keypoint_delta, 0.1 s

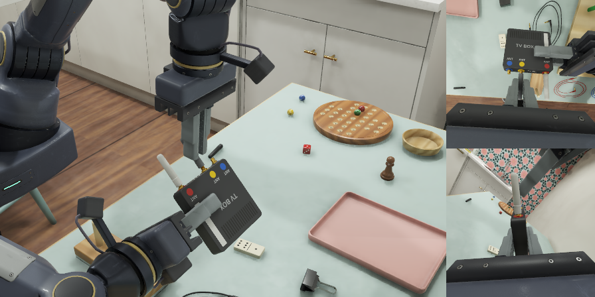R -26 451 535, 59 2 81, 58 -70 -41, 20. L -39 390 591, -6 100 0, -59 -3 -80, 8. Camera 606, 0 55 83, 100 0 0

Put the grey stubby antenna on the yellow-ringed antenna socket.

R500500500512486491489515508 L500499500490499488509501513
